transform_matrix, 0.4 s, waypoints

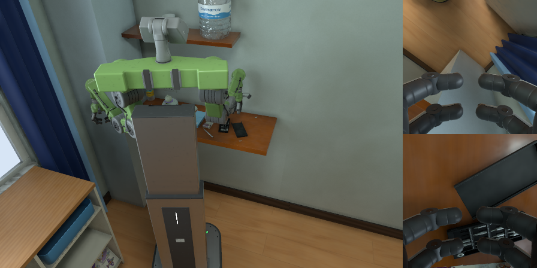R 544 -342 1000, -19 2 -98, -95 26 18, 13, tips 18 -15 131, 18 15 130, -18 15 130, -18 -15 130. L 368 484 1070, 1 0 -100, -34 94 0, 14, tips 18 15 131, 18 -14 130, -18 -14 130, -18 15 130. Base. Camera -1094 -211 2093, 79 5 -61, 3 -100 -4
right matrix: -0.257 -0.948 -0.185 0.544 -0.966 0.258 0.021 -0.342 0.028 0.184 -0.982 1.000; gripper: 0.013; thumb: 0.018 -0.015 0.131; index: 0.018 0.015 0.130; middle: -0.018 0.015 0.130; ring: -0.018 -0.015 0.130
left matrix: -0.941 -0.339 0.008 0.368 -0.339 0.941 -0.001 0.484 -0.007 -0.003 -1.000 1.070; gripper: 0.014; thumb: 0.018 0.015 0.131; index: 0.018 -0.014 0.130; middle: -0.018 -0.014 0.130; ring: -0.018 0.015 0.130
base: 0.000 0.000 0.000

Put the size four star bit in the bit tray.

right matrix: -0.844 -0.522 -0.118 0.560 -0.527 0.850 0.012 -0.389 0.094 0.073 -0.993 1.017
left matrix: -0.941 -0.339 0.007 0.368 -0.339 0.941 -0.001 0.484 -0.006 -0.004 -1.000 1.070; thumb: 0.018 0.016 0.130; index: 0.018 -0.015 0.130; middle: -0.018 -0.015 0.130
